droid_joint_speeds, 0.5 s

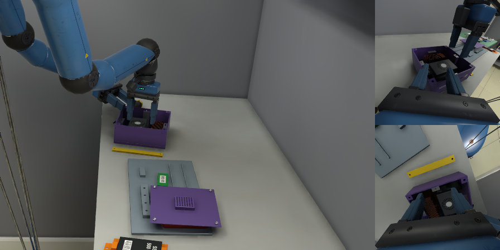R joints -23 15 82 0 -98 -17, 493 -40 97, -1 0 -100, -64 77 0, 66. L joints 13 15 49 77 -81 65, 527 101 85, 26 -93 -26, -96 -27 -1, 44. Torso joints 842. Base. Camera -377 -1256 735, 61 69 -40, 78 -62 11

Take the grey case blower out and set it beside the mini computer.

[-0.16, 0.30, -0.49, -0.01, 0.20, -0.13, 0.30, 0.00, 0.00, 0.00, 0.00, 0.00, 0.00, 0.53, 0.000, 0.000, 0.000, 0.000]
